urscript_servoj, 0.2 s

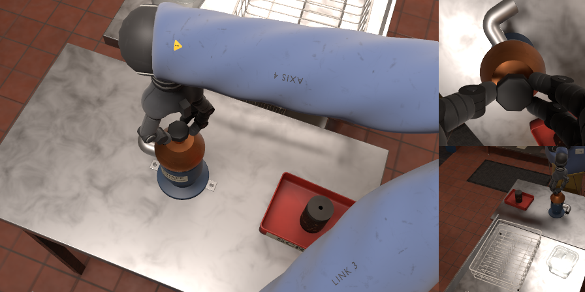R joints -12 135 26 132 -63 36 -130, 527 -362 1095, 0 0 -100, 28 -96 0, 32, tips 0 -27 176, 15 28 178, -15 28 178. Torso joints 574. Camera 87 -288 1918, 42 -16 -90, -31 -95 2
servoj([-0.2086, 2.3589, 0.4537, 2.2979, -1.0923, 0.6348, -2.2718])
rq_move(202)
set_thumb([0.000, -0.027, 0.176])
set_index([0.015, 0.028, 0.178])
set_middle([-0.015, 0.028, 0.178])
set_torso([0.574])

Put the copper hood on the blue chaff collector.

servoj([-0.2149, 2.3575, 0.4518, 2.3002, -1.0883, 0.6261, -2.2690])
rq_move(227)
set_thumb([0.000, 0.001, 0.164])
set_index([0.015, 0.006, 0.170])
set_middle([-0.015, 0.006, 0.170])
